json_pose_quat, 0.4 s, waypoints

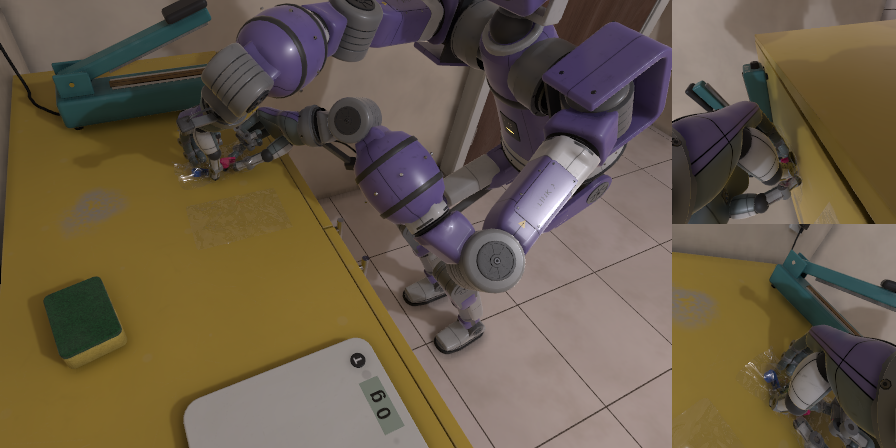R 699 -45 15, -1 -1 -100, 31 -95 1, 36, tips 15 21 124, 24 72 125, 6 73 125, -10 40 65. L 646 -37 19, 87 0 -49, 0 100 0, 5, tips 15 -32 124, 16 -61 125, 7 -43 71, -10 -41 63. Camera 781 569 488, -34 -61 -71, -90 43 7
{"right": {"position": [0.699, -0.045, 0.015], "rotation": [0.004, 0.987, 0.158, -0.004], "gripper": 0.036, "thumb": [0.015, 0.021, 0.124], "index": [0.024, 0.072, 0.125], "middle": [0.006, 0.073, 0.125], "ring": [-0.010, 0.040, 0.065]}, "left": {"position": [0.646, -0.037, 0.019], "rotation": [0.507, 0.000, 0.862, 0.000], "gripper": 0.005, "thumb": [0.015, -0.032, 0.124], "index": [0.016, -0.061, 0.125], "middle": [0.007, -0.043, 0.071], "ring": [-0.010, -0.041, 0.063]}}

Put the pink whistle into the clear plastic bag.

{"right": {"position": [0.699, -0.045, 0.014], "ring": [-0.010, 0.040, 0.064]}, "left": {"position": [0.635, -0.039, 0.023], "gripper": 0.006, "thumb": [0.015, -0.031, 0.124], "middle": [0.007, -0.044, 0.073], "ring": [-0.010, -0.041, 0.065]}}
